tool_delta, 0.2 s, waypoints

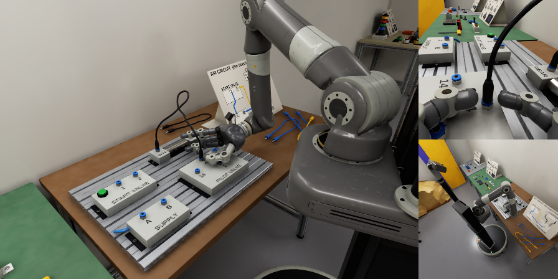R -32 516 789, -82 23 -53, -54 0 84, 24, tips 0 -25 158, 30 108 170, 0 22 161, -30 104 171. Base. Camera 590, 0 50 87, 100 1 0

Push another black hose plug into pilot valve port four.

R500500500500500500503t500499500i500512491m500502500r500521486 B500500500
